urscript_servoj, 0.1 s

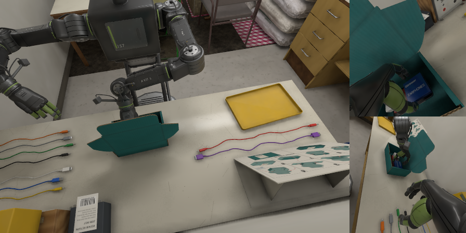R joints 134 90 -123 111 -66 67 143, 395 -359 175, 6 1 -100, 57 82 4, 49, tips 15 15 125, 24 79 125, 6 79 126, -10 40 66, -22 39 59. L joints 89 8 -100 96 51 -82 97, 494 -58 57, 0 0 -100, -100 -5 0, 67, tips 15 -6 124, 24 -88 125, 7 -88 125, -10 -40 59, -21 -39 54. Torso joints 352. Base. Camera 870 105 755, -52 5 -85, 17 98 -5
servoj([2.3385, 1.5783, -2.1404, 1.9386, -1.1484, 1.1625, 2.4916]) # right
rq_move(124) # right
set_thumb([0.015, 0.015, 0.125]) # right
set_index([0.024, 0.079, 0.125]) # right
set_middle([0.006, 0.079, 0.126]) # right
set_ring([-0.010, 0.040, 0.066]) # right
set_little([-0.022, 0.039, 0.059]) # right
servoj([1.5619, 0.1373, -1.7438, 1.6711, 0.8895, -1.4363, 1.6894]) # left
rq_move(78) # left
set_thumb([0.015, -0.006, 0.124]) # left
set_index([0.024, -0.088, 0.125]) # left
set_middle([0.007, -0.088, 0.125]) # left
set_ring([-0.010, -0.040, 0.059]) # left
set_little([-0.021, -0.039, 0.054]) # left
set_torso([0.352])
set_base([0.000, 0.000, 0.0000])

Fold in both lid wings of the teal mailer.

servoj([2.3321, 1.5652, -2.1367, 1.9475, -1.1284, 1.1334, 2.4725]) # right
rq_move(122) # right
set_thumb([0.015, 0.014, 0.124]) # right
set_middle([0.006, 0.080, 0.126]) # right
set_little([-0.021, 0.039, 0.060]) # right
servoj([1.6250, 0.1977, -1.6818, 1.7536, 0.9559, -1.4962, 1.6622]) # left
rq_move(106) # left
set_thumb([0.015, -0.012, 0.124]) # left
set_index([0.024, -0.083, 0.125]) # left
set_middle([0.007, -0.082, 0.125]) # left
set_ring([-0.010, -0.041, 0.066]) # left
set_little([-0.021, -0.039, 0.060]) # left
set_base([0.000, 0.000, -0.0002])
